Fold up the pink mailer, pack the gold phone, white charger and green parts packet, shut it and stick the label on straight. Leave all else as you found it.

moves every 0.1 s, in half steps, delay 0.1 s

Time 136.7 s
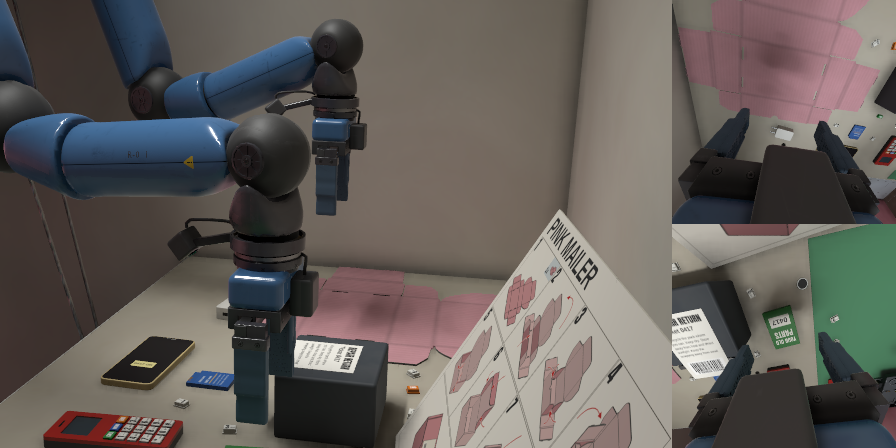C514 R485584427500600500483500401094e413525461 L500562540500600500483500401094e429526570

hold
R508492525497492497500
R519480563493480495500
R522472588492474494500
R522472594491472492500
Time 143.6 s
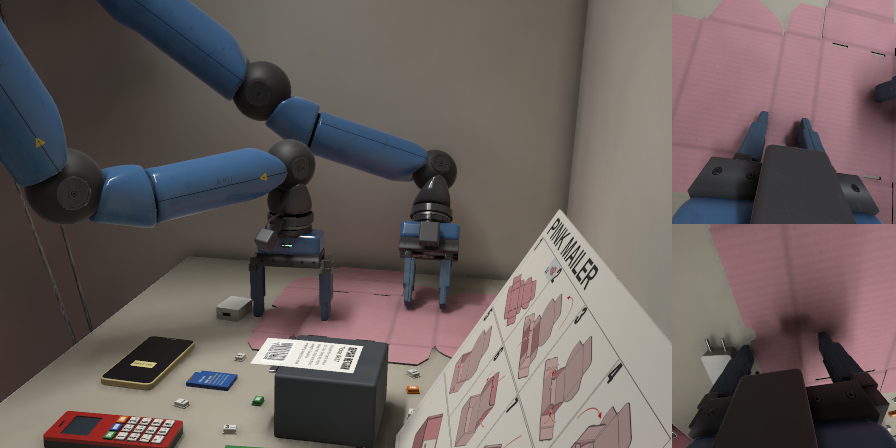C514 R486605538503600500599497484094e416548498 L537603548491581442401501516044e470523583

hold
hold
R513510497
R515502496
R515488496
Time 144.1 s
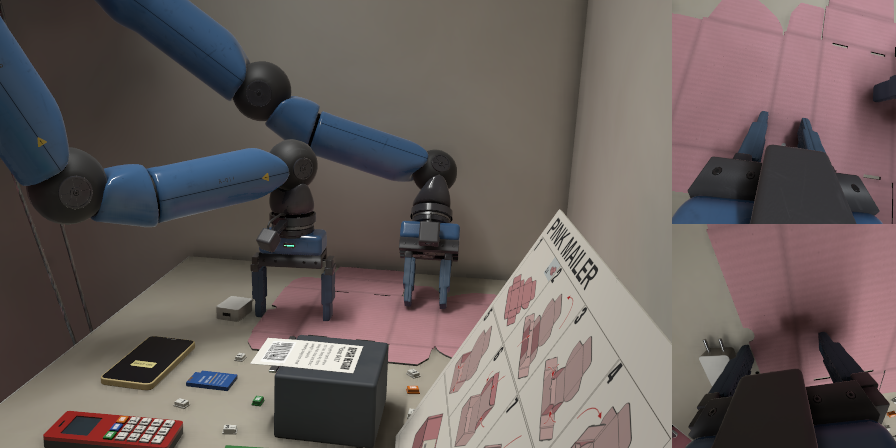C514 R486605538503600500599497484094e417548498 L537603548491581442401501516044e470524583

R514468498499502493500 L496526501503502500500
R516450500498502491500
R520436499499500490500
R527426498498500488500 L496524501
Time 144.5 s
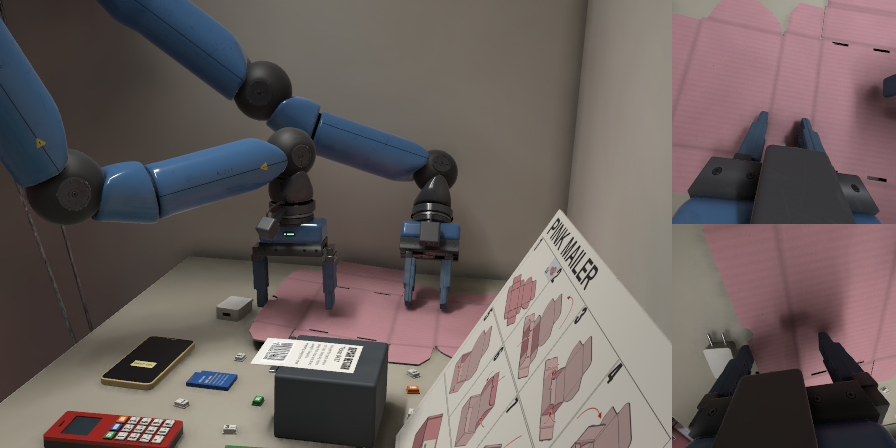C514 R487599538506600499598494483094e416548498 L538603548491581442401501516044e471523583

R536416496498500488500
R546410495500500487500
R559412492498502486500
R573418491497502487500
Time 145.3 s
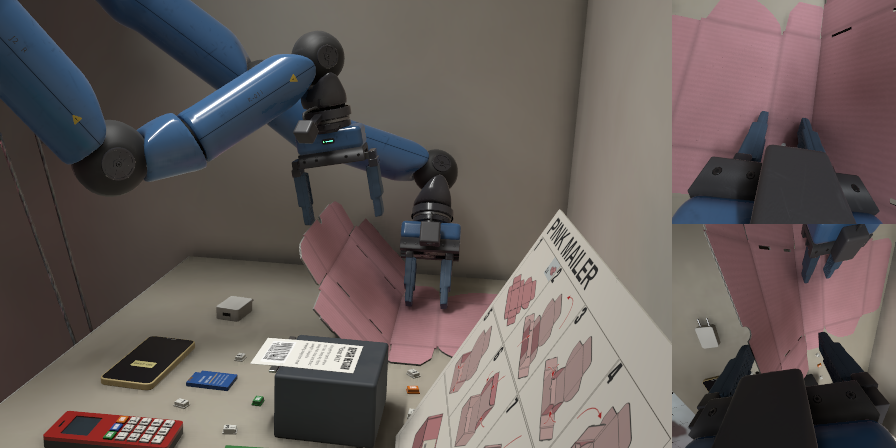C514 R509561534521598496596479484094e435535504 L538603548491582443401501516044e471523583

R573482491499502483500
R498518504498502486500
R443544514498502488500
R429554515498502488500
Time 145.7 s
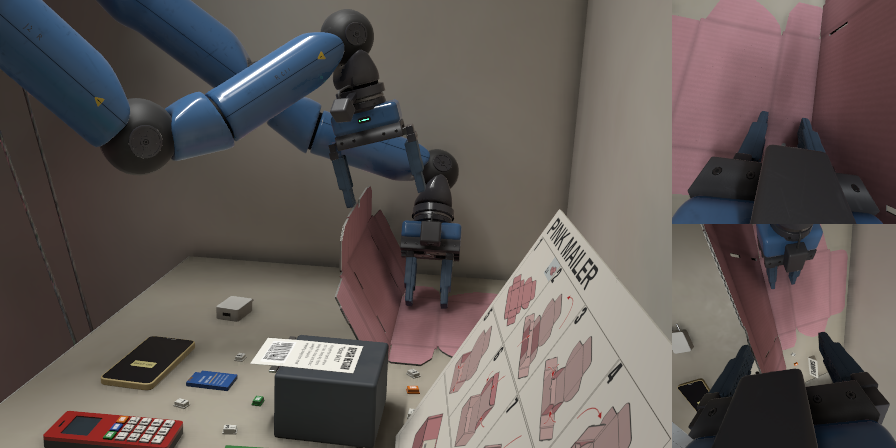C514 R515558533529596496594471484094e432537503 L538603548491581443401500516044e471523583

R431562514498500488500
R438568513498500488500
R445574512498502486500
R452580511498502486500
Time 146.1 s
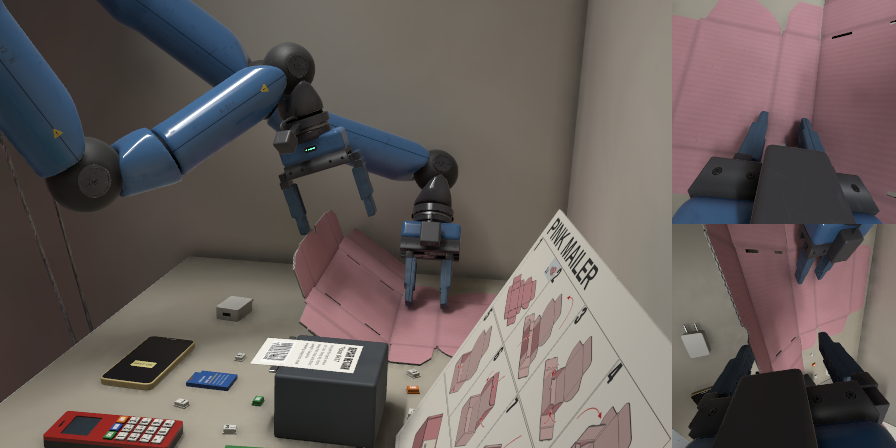C514 R501569535534594495593466485094e419546501 L538603548491581443401501516044e471523583

R459584511498500486500
R468586509498500486500
R480578507500500487500 L493514501
R497560503499500490500 L488492502
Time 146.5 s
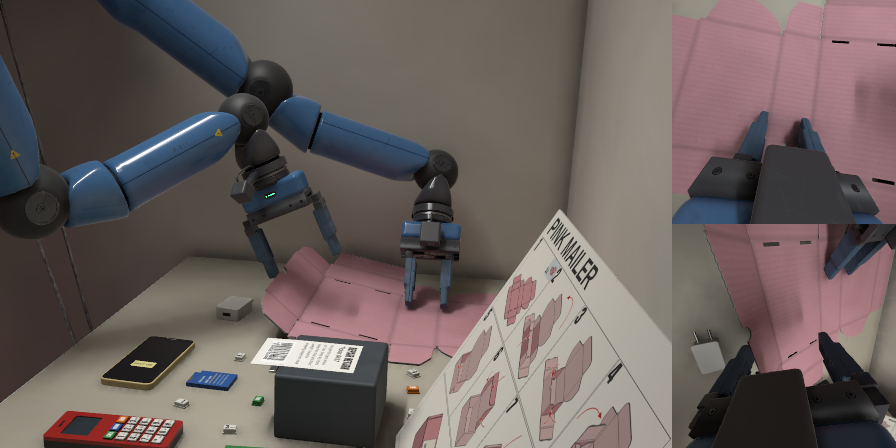C514 R489586537542590493589457485094e404553495 L538603548491581443401501517044e471523583

R508546501498500491500 L484470500
R503540500498500494500 L486452499
R497522500 L479454500
R497504500500500497500 L467466501
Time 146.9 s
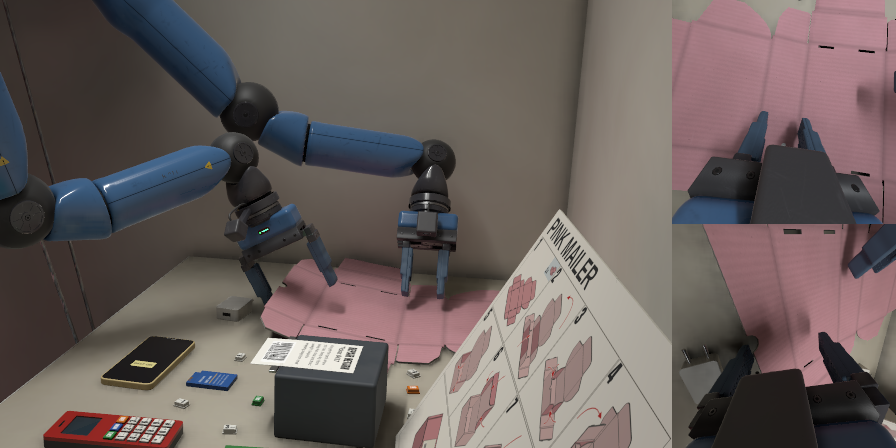C514 R489598538547588492587453486094e400555492 L535596548491582444401500516045e461534582

L447482505
L430498510
L435510510
L453522506
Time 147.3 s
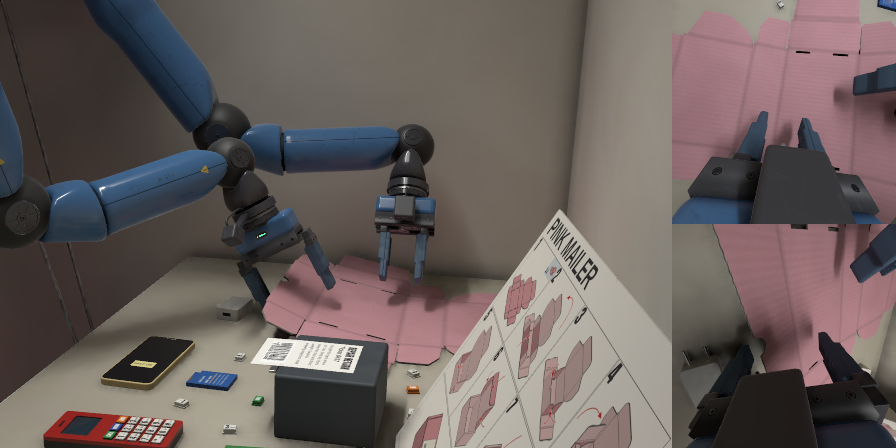C514 R489598538548588492586452486094e399555492 L523593550491582444401500516045e447544583

L470538502
L480548498
L487544500
L488534502
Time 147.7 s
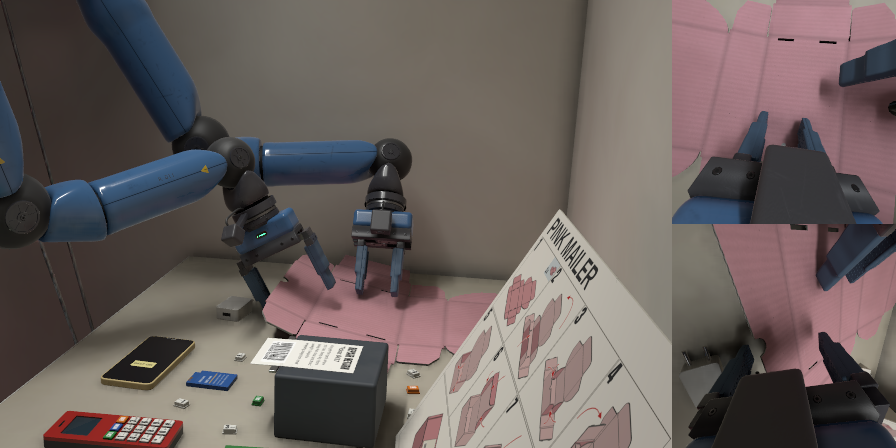C514 R489598538548588492586452486094e399555492 L518600550491582443401500517045e443546583

L493518501
hold
hold
hold
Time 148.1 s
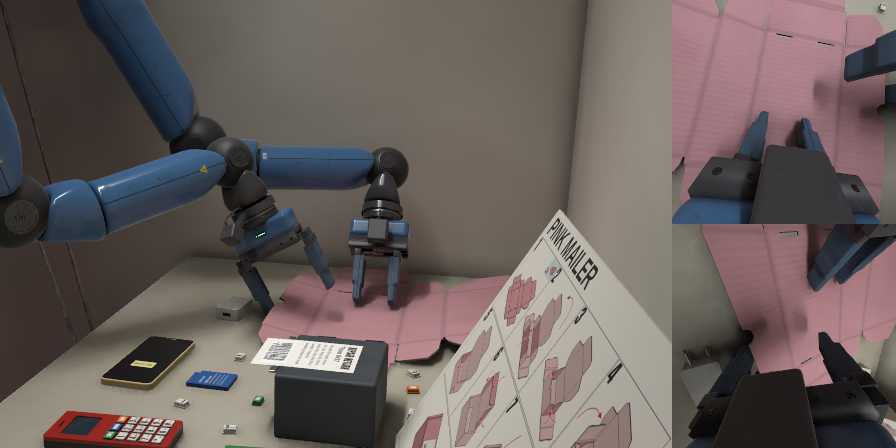C514 R489598537548588492586452486094e399555492 L517603550491582443401501517044e443547583

hold
hold
R504502502
hold
hold
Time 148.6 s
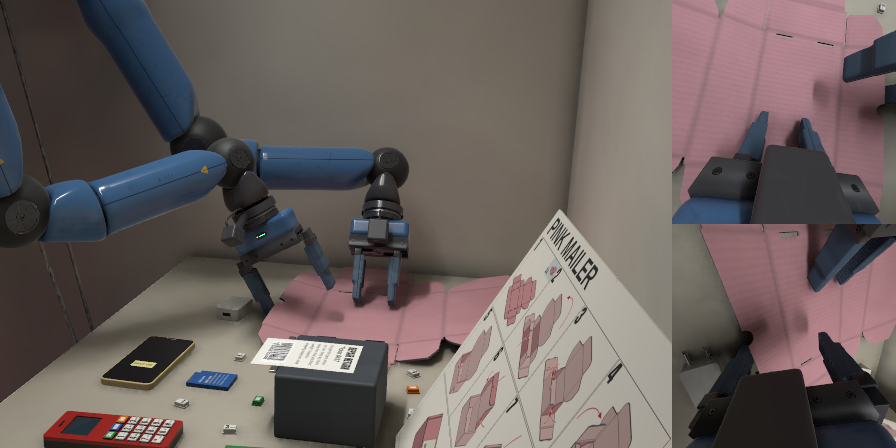C514 R489598538548588492586452486094e400555492 L517603550491582443401501517044e443547583

hold
R513486500501498502500
R523472499501498504500
R534468497
R541474496
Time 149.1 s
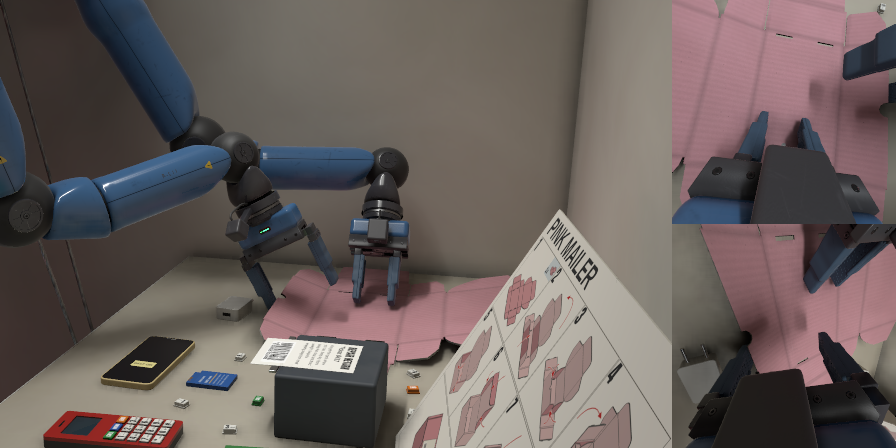C514 R491594538545589493588454487094e403554494 L517603550491582443401501517044e443547583

R546478495500500497500
R546480493 L493520501
R548484491
R549492493
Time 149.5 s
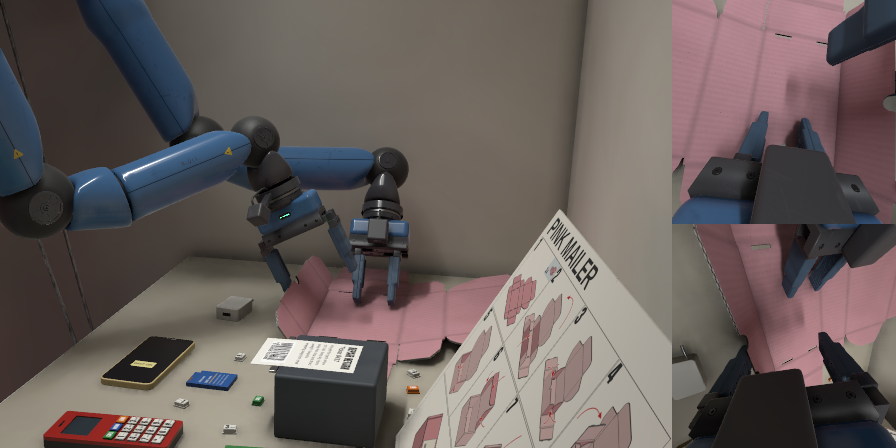C514 R499589536545589494588454487094e409552496 L517603550491582443401501516044e443547583

R549500493
R549510493
R545520494
R539524493
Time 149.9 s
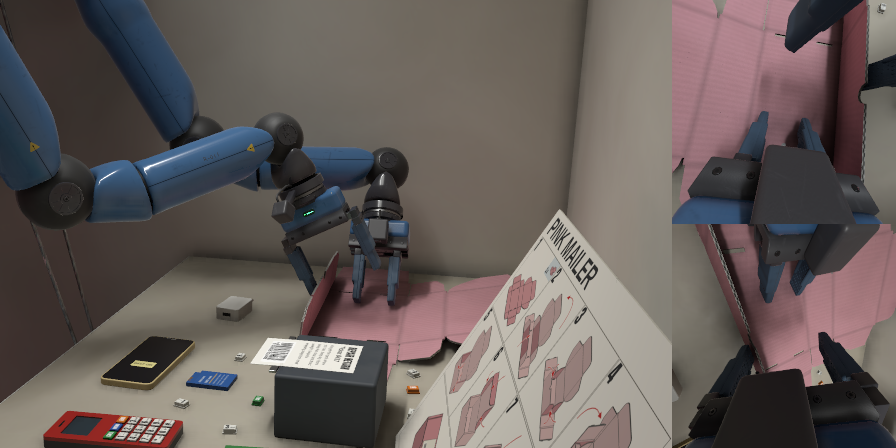C514 R507589535545589494588454487094e414549497 L517603550491582443401501516044e443547583

R525518495
R509506498
R484480500500500503500
R470454502500500506500
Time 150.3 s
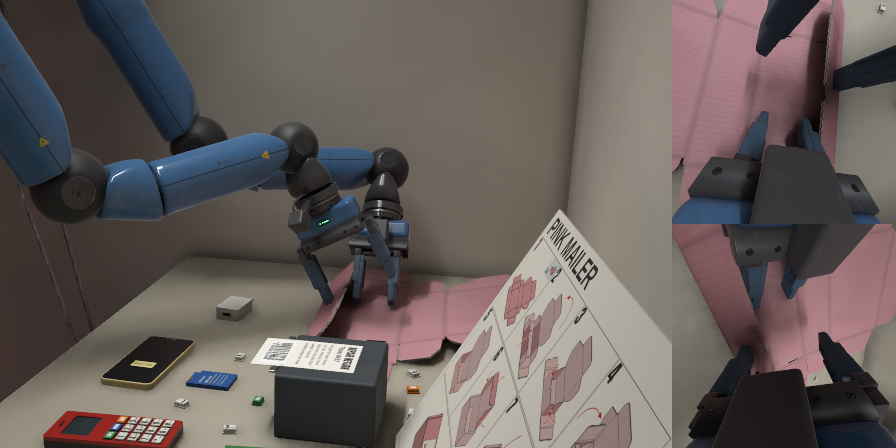C514 R511592535545589494588454487094e417548498 L517603550491581443401501516044e443547583

R480438501501500507500
R499438498501500507500
R507460499501500504500
hold
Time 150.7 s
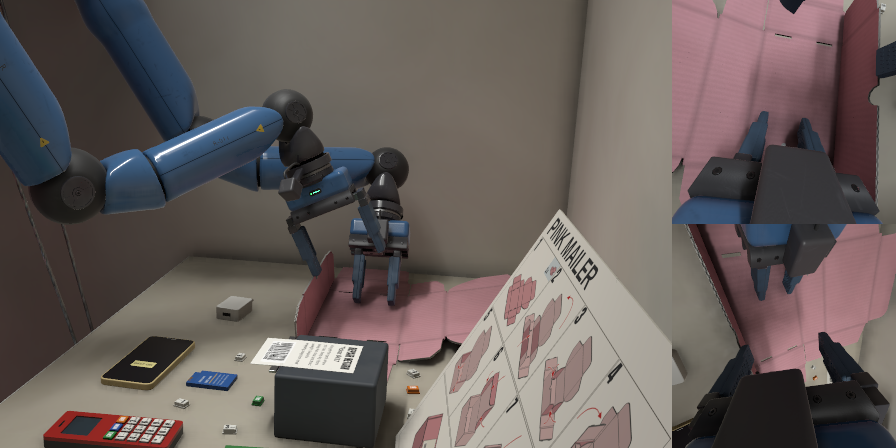C514 R507580535541591494590459487094e417548499 L517603550491581443401501516044e443547584

R503500500
hold
hold
L481518503
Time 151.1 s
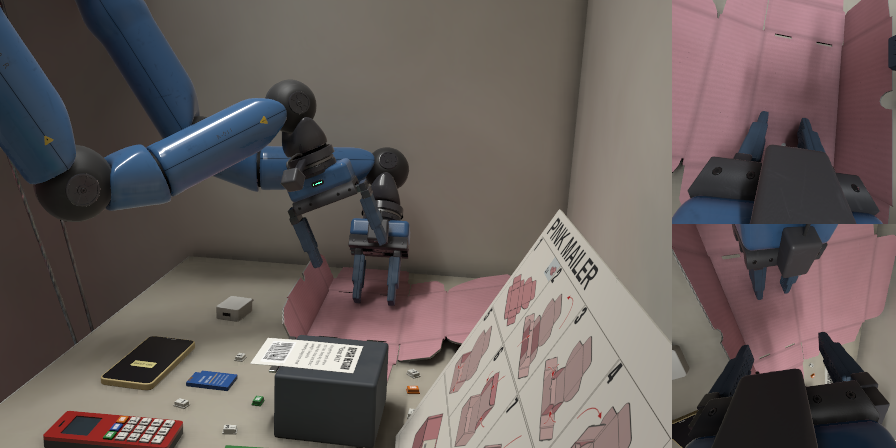C514 R507578534540591495590460487094e418547499 L517603550491581443401501516044e443547583

L470518504
R501500502 L463518505
L459520504
L460520502
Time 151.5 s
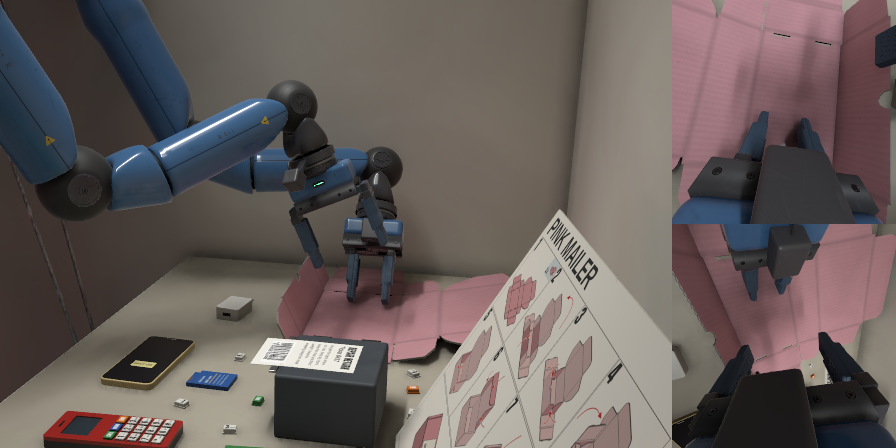C514 R508578535540591495590460486094e418547499 L514603551491582443401501516043e439549584

L463520502
L472520500
hold
hold
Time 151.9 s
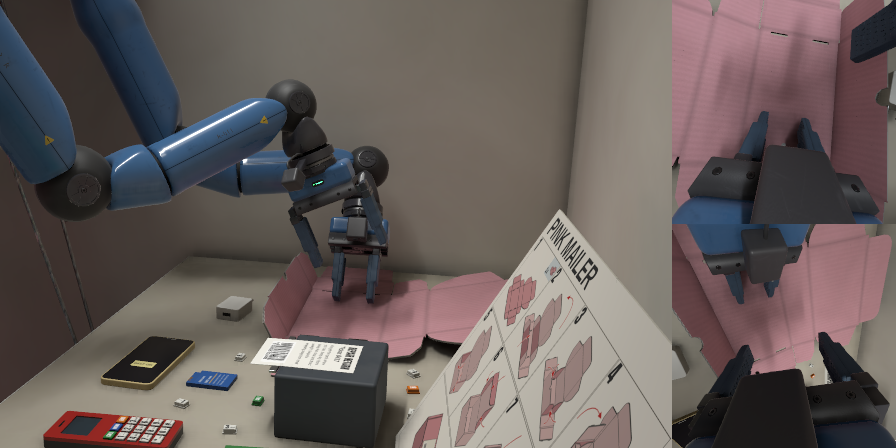C514 R507578535540591495590460486094e418547499 L509603552492582443401501516043e434551584

L489518499
R499502493501500502500
R486508462506498510500
R474516428512496521500
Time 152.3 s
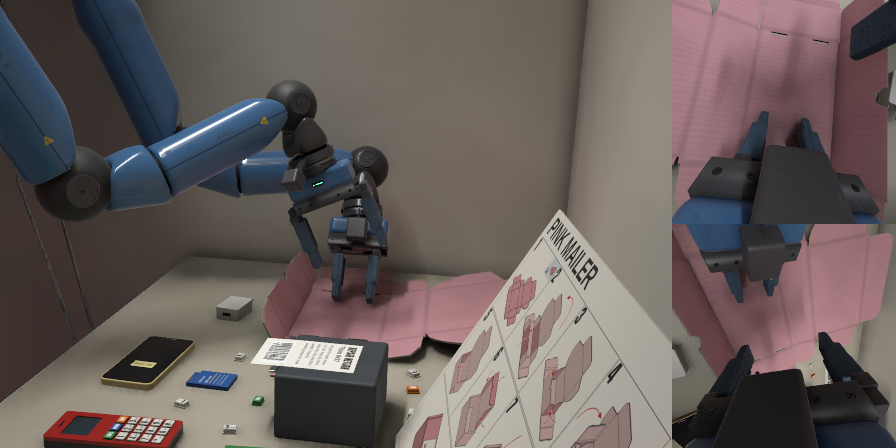C514 R507579533539592496591461486094e418547499 L509603552491582443401501516043e434551584

R469524411515496527500
R472528411516496528500
R478536414516496526500
R483544418516498523500
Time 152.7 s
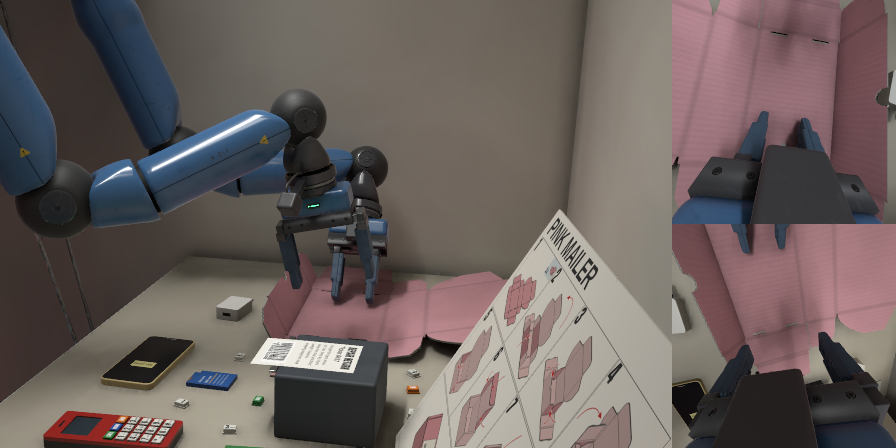C514 R500584514520598508597481486094e416550489 L508603552491582443401501516044e434551584

R488552421515498521500
R492554426513498518500
R495556441509498514500
R498556460503500510500
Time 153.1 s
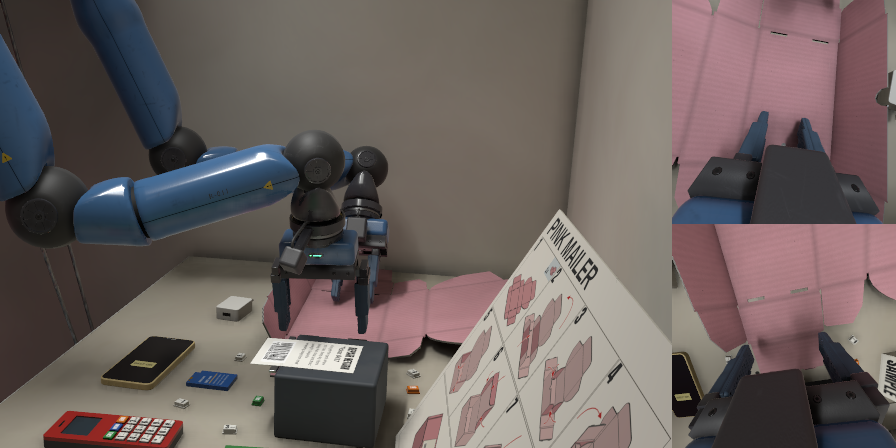C514 R498597496505598520599498487094e416551479 L508603552491582443401501516044e434551584

R499554477497500505500
R500548487
R499528496497500500500
hold
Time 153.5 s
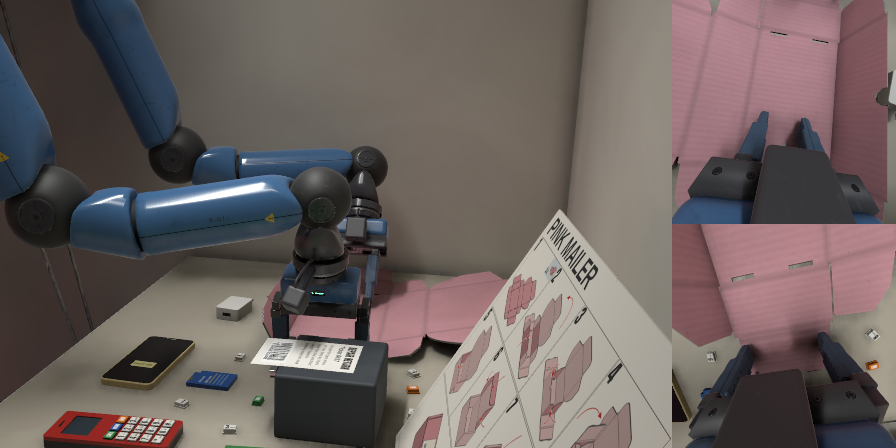C514 R498604493503598519599500487093e417551479 L508603552492582443401501516043e434551584

hold
R499520498
R500520503 L493518501 B500500499
R502520506498500501500 L492518506 B500499497
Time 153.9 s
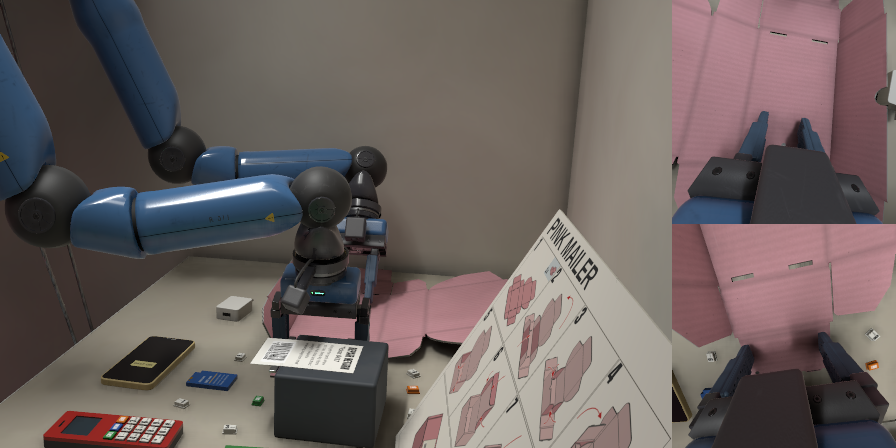C514 R498604493503598518599500487094e417551479 L508603552491582443401501516043e434551584

R502520512498498501500 L491518511501498502500 B500499495
R502520514 L490518516 B501499493
R503520519501498502500 L490520519503496503500 B501499491
R507520523501496502500 L489520525503496503500 B501498489
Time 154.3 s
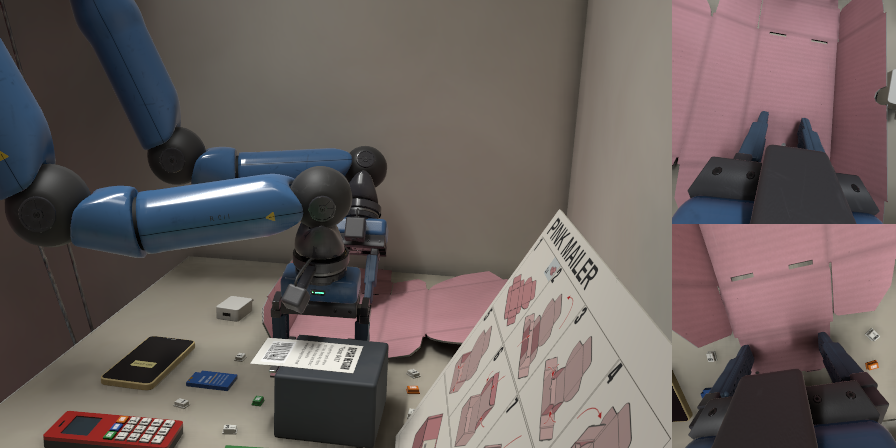C514 R498604493502598517599500487094e417550478 L508603552491582443401501517044e434551583

R508520528500496500500 L489518530501496502500 B500498487
R507520530500494500500 L489518533500494503500 B500498486
R508520535500494500500 L488520536501492504500 B501497484
R508520540500494500500 L486520543503494503500 B501497483
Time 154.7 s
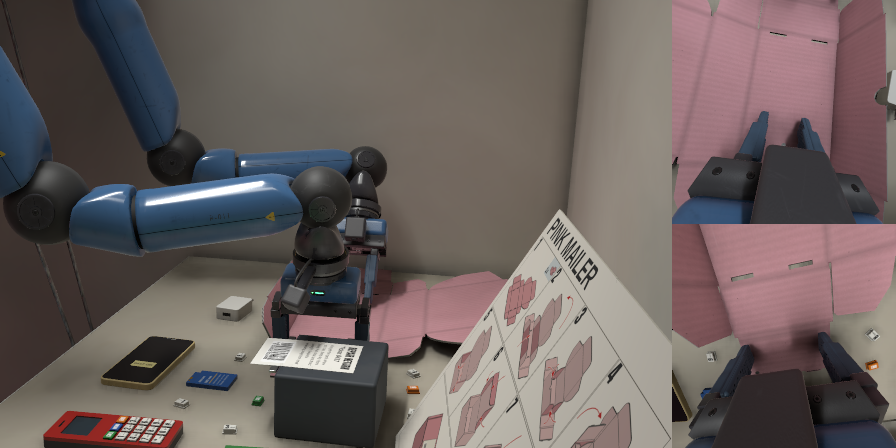C514 R498604493502598518599500487094e417549478 L508603552491581442401501516043e434552582

R509520542500492500500 L486518543501492502500 B501497481
R509520545500492500500 L486518548501492502500 B501497480
R509520548500492500500 L484520550503492503500 B501496479
R510520549501492502500 L486520551503492503500 B501496478
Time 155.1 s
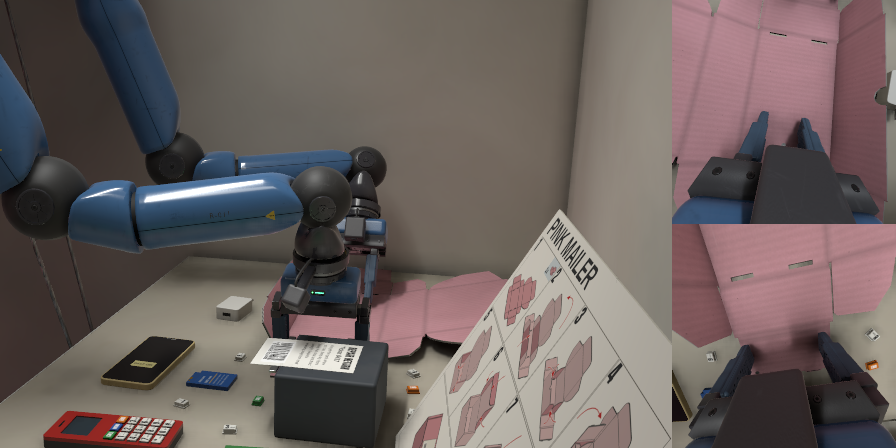C514 R498604493502598517599500487094e417547476 L508603552491581442401501516043e434553579

R511520551500492500500 L485520554503492503500 B501496478
R510520552500490500500 L485520554503490503500 B501496477
R511520553500490500500 L485518557501490502500 B501496476
R511520553500490500500 L484518555501490502500 B502497476
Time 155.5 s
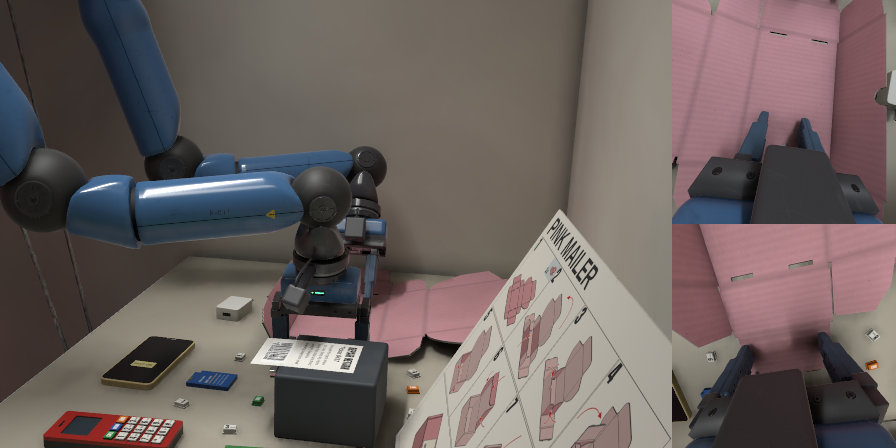C514 R498604493502598518599500487094e417544475 L508603552492581442401501516043e434554575

R511520553500490500500 L484520555503490503500 B502497477
R511520553500490500500 L487520556503492503500 B501496477
R514520554501490502500 L487520556503492503500 B501496477
R513520552501492502500 L485520554503492503500 B501496477
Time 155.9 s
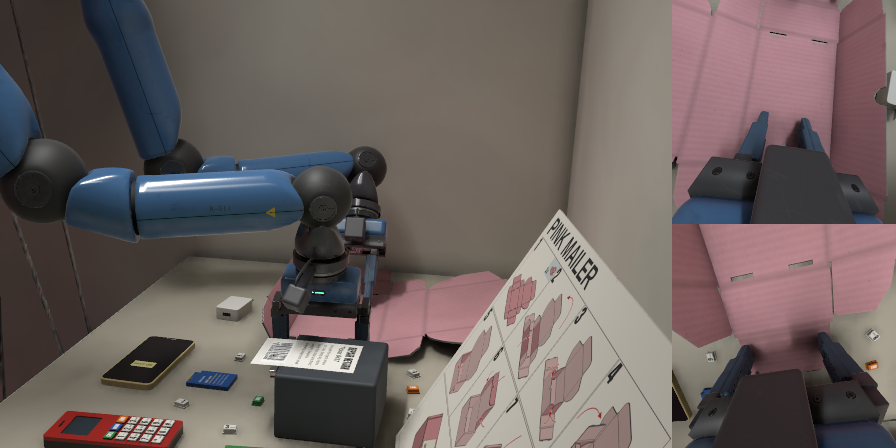C514 R498604493502598518599500487094e418541475 L508603552491581442401501516043e435555571

R511520551500492500500 L487520553503492503500 B501496478
R511520548500492500500 L487518550501492502500 B501496479
R509520545500492500500 L487518547501492502500 B501497480
R509520542500492500500 L488520544503492503500 B501497482
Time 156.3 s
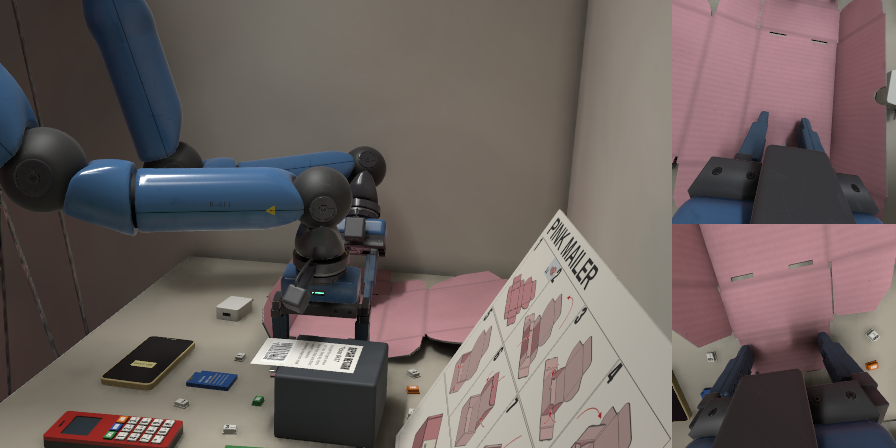C514 R498604493502598517599500487094e418538474 L508603552492581442401501516043e436555568

R509520539501494502500 L489520540503494503500 B501497483
R507520536500494500500 L490520537503494503500 B501497485
R509520532500494500500 L489520533501496502500 B501498486
R506520529 L490518529501496502500 B501498488
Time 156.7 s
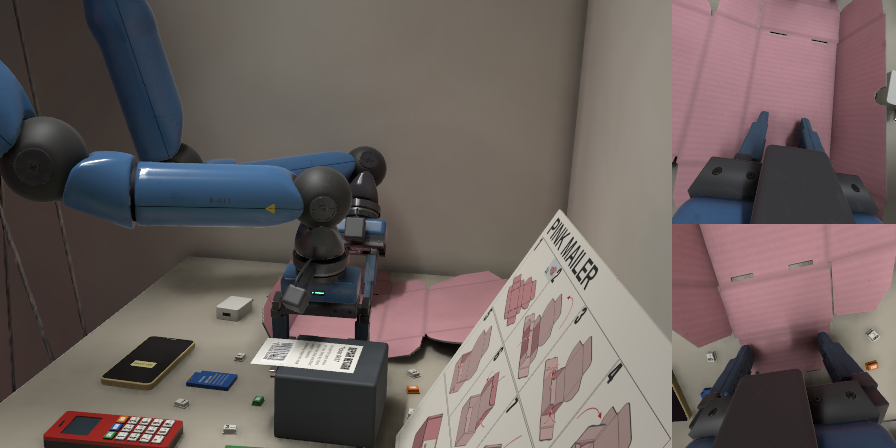C514 R498604493502598517599500487094e418536474 L508603552491581442401501516043e436555566

R507520523500496500500 L492520525503496503500 B500499490
R505520519 L493520519 B500499491
R504520517500498500500 L493518516503498503500 B500499493
R503520513 L495518512501498502500 B500499496
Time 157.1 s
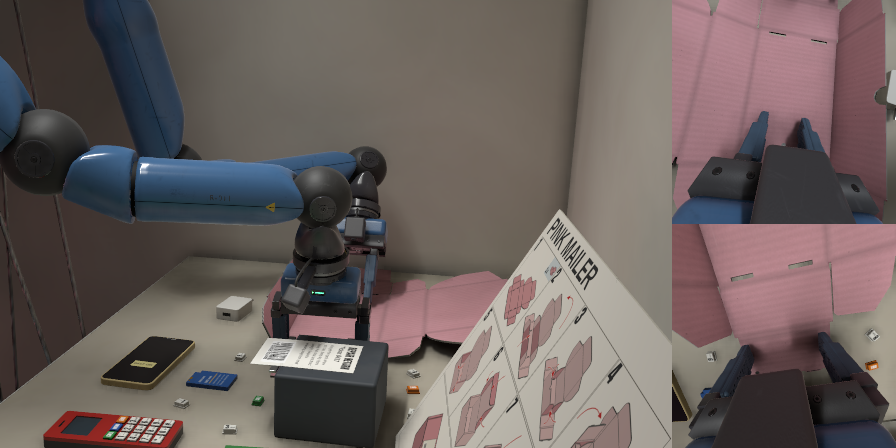C514 R498604493502598517599500487094e419533474 L508603552491581442401501516043e437555564

L495518507 B500499498
R501520504501500502500
hold
hold
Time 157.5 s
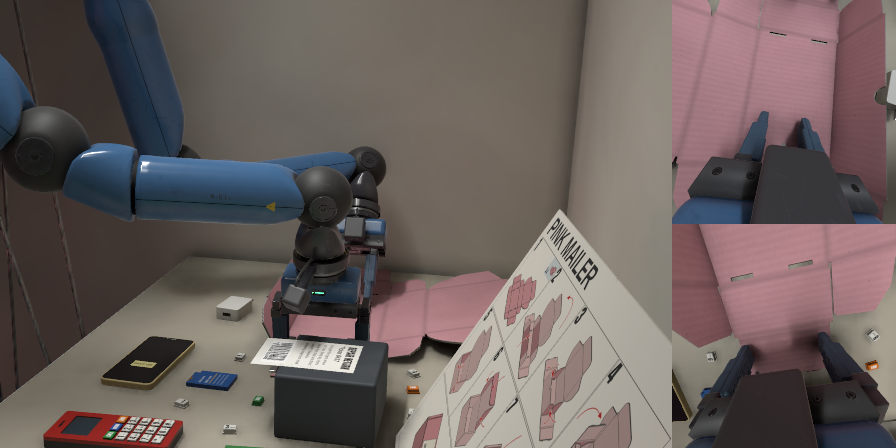C514 R498604493502598518599500487094e419533474 L508603552491581442401501516043e437555563

R504512502 L521470498507496496540
R504518502 L542438494516494491540
R503520500 L558434488522494489540
L565454482521494490540
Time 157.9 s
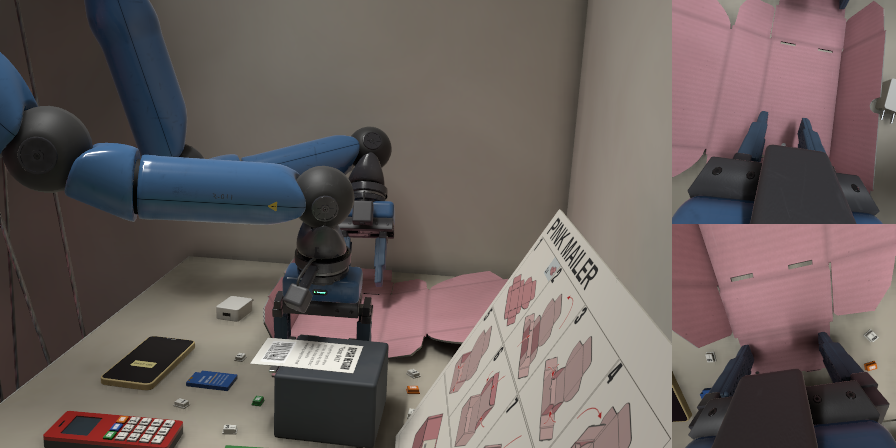C514 R498604493502598517599500487094e419533474 L515593551498587451401505513057e440555563

L584468476521496490537
L597476473524498491500
L603478471526498491500
R500520500 L605478469526498491500
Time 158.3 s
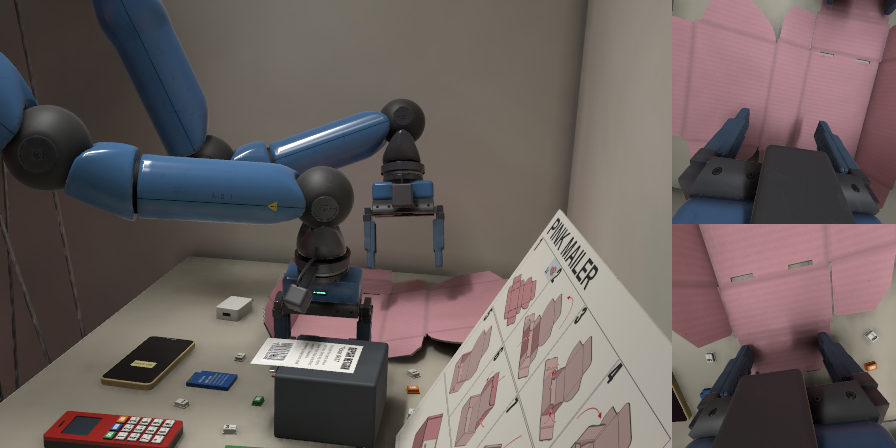C514 R498604493502598517599500487094e419532474 L531586546504593464401509512094e450551561

L605478469525496489500
L603478471525496489500
L605478472525498489500
L602480472524498491500
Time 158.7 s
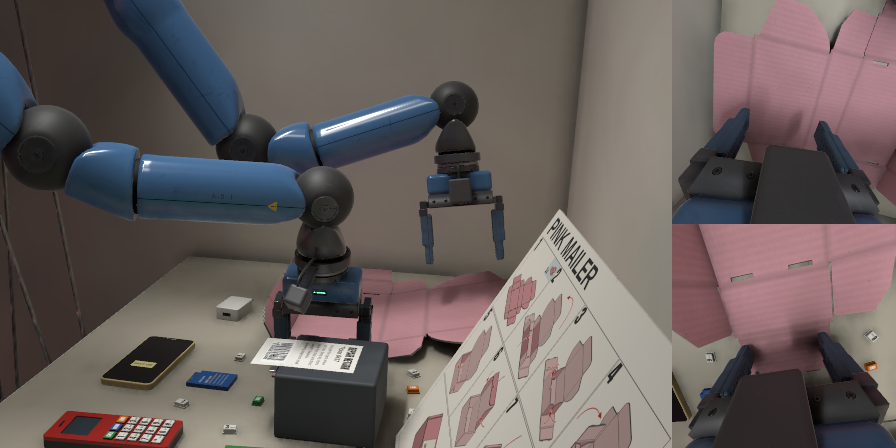C514 R498604493502598518599500487094e419533474 L553581540512598483402514512094e467542555

L581494479520498493500
L559512487513498497500
L542534491508498501500
L532552494505500506500
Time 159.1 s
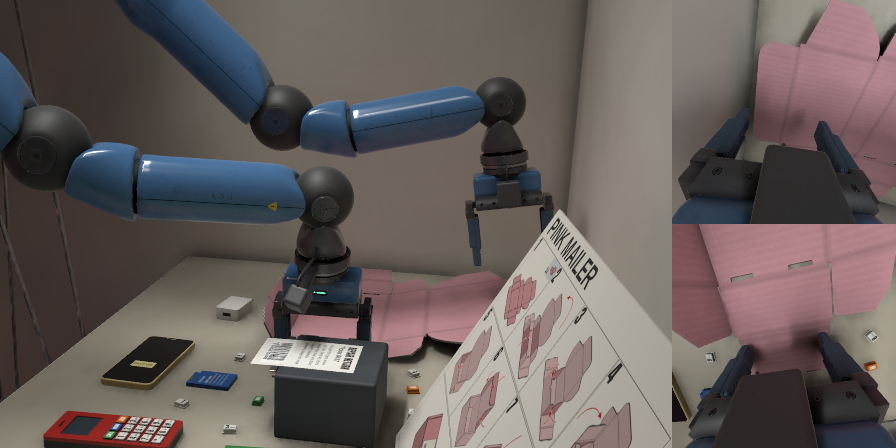C514 R498604493502598518599500487094e419533474 L569580535515599496402516513094e481530549

L521558498505500509500
L514558498502500509500
L510556499501500507500
L498538501500500506500
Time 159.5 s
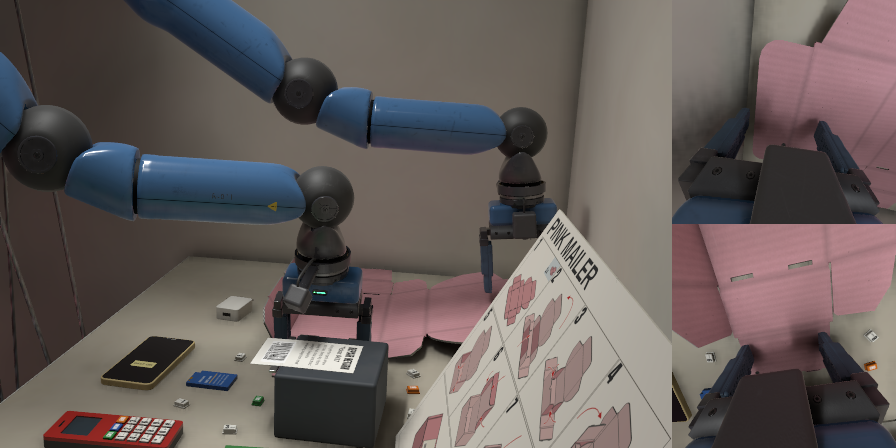C514 R498604493502598518599500487094e419533474 L573593535509600499401509513094e491517546

L486516502
L481492503499500496500
L481472503499500490500
L476462502499500490500
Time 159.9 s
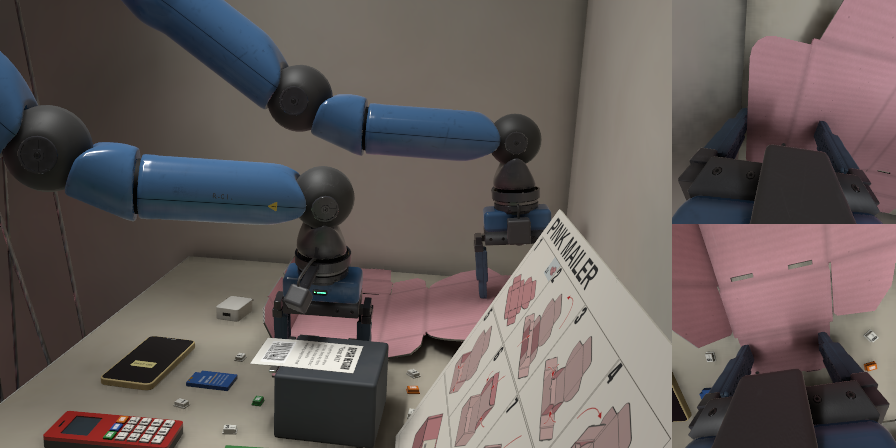C514 R498604493502598517599500488094e419533474 L570592535512599498402512513094e487523547

L466454503498500488500
L457446502498502486500
L443440504499502483500
L431436505502502480500
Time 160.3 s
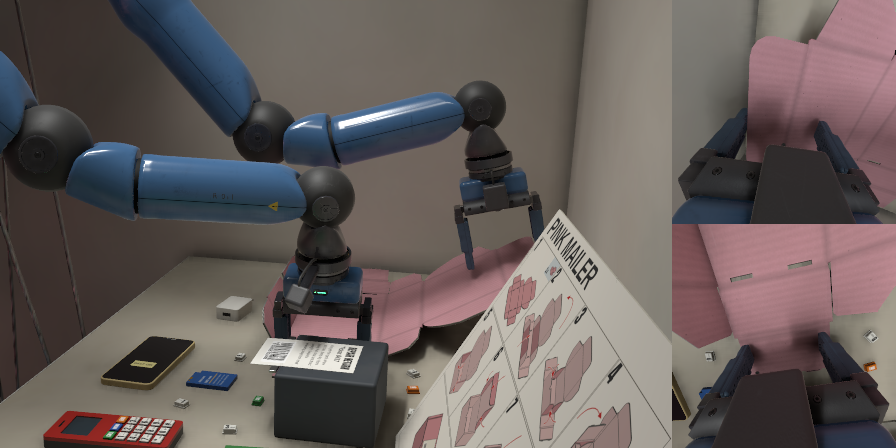C514 R498604493502598517599500488094e419532474 L564578537526597497404526512094e474537549

L421440509509500482500
L415446511514500483500
L409456513521498485500
L405462517525496487500
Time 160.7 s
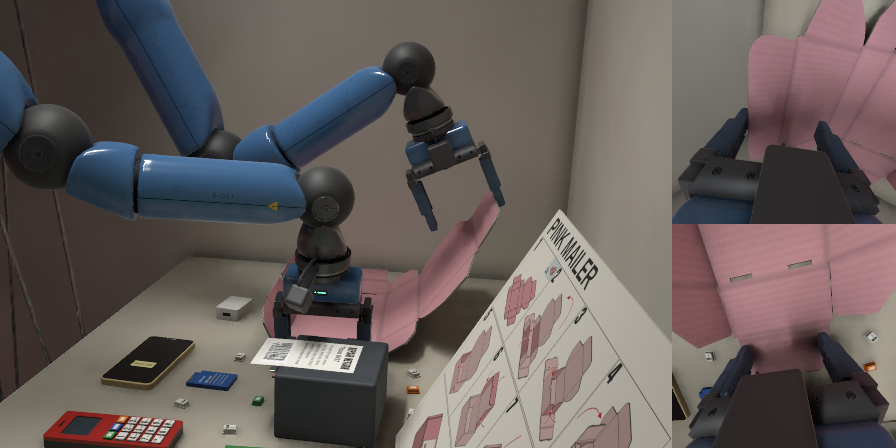C514 R498604493502598517599500488094e420532474 L548562539544590504411543513094e457548550

L405468520528496490500
L403474521528496490500
L402482523528496490500
L399490522528494490500
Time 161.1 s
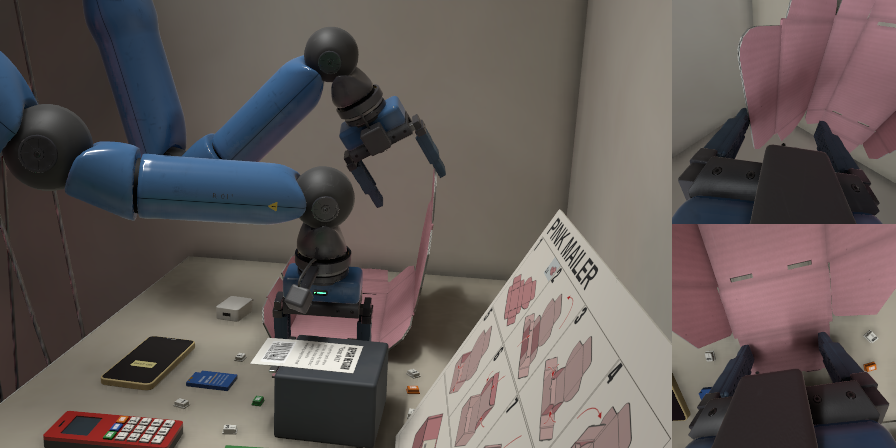C514 R498604493502598518599500488094e419532474 L523553544555580525416551520094e433556551

L399500522526494491500
L397508524528492492500
L397518524527492495500
L400526521525492495500
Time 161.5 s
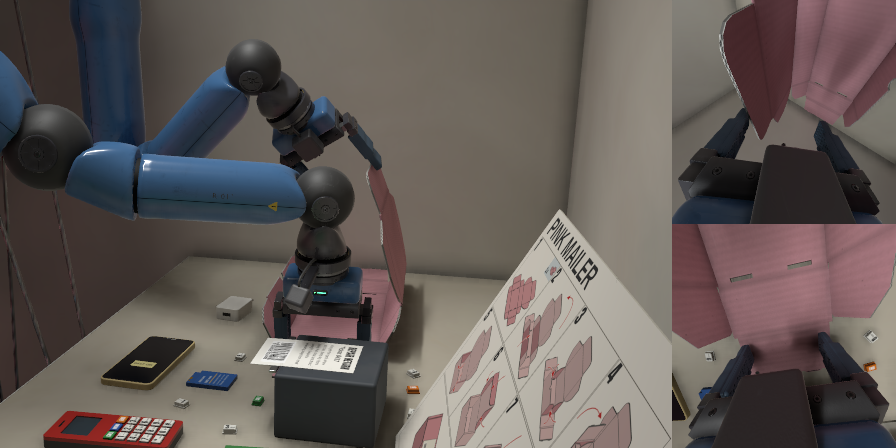C514 R498604493502598518599500488094e420532474 L503553548559570540419553525094e416558557

L405536520520494496500
L407546520517496496500
L410554518510498497500
L416564515
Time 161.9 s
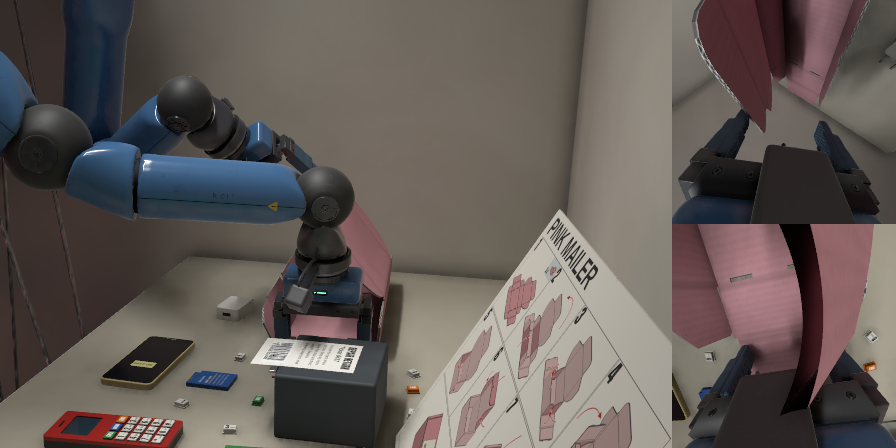C514 R498604493502598518599500488094e420532474 L482561552560561552421553530094e399555575

L424572512500500500500
L431576511500500500500
L472536508
L526478499
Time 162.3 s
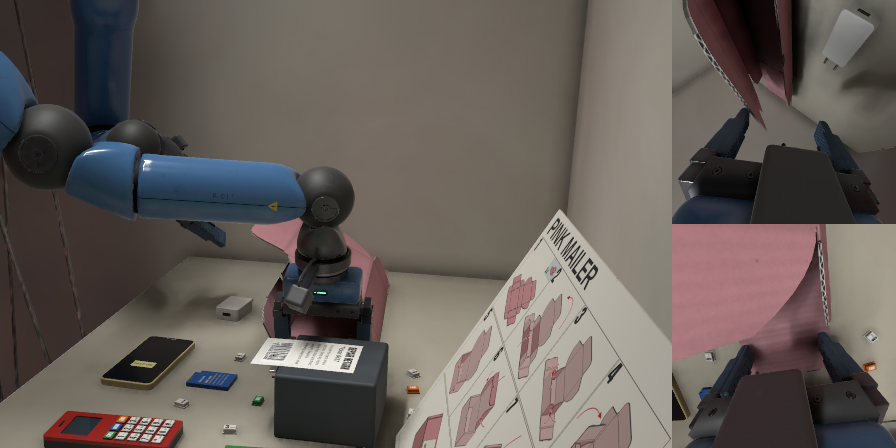C514 R498604493502598517599500488094e420532474 L466575554562559551422554531094e398548596

L558446491498498501500
L568440487497500500500
L572444484494502500500
L577448482490504501500
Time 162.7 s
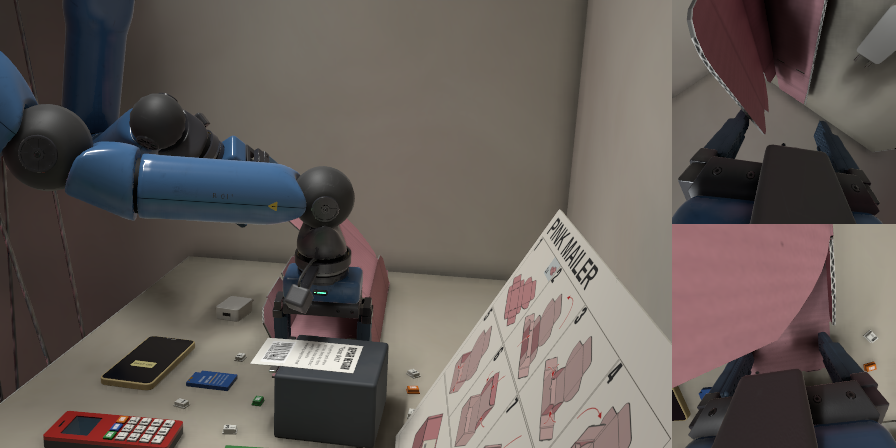C514 R498604493502598517599500488094e420532474 L479562552562561550422555529094e396553581

L575452481488506502500
L577452480489506499500
L577452480489506499500
L574452479489506499500
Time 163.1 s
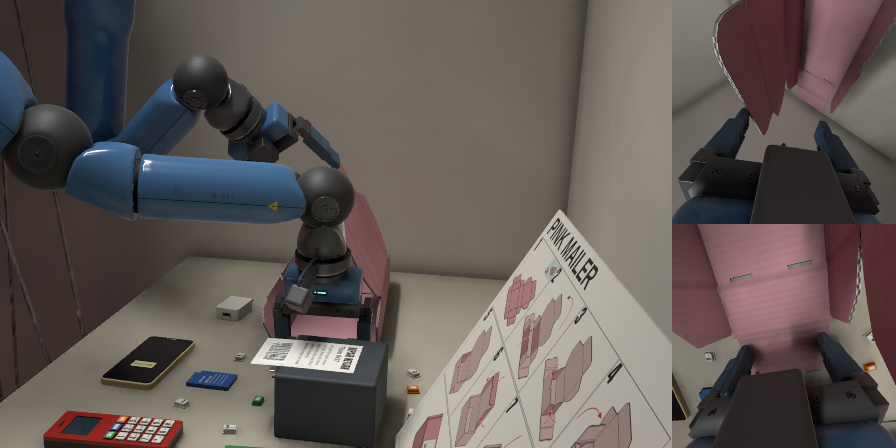C514 R498604493502598517599500488094e419532474 L495551548564565542423558527094e406557565

L555466485492504499500
hold
L506500498
hold
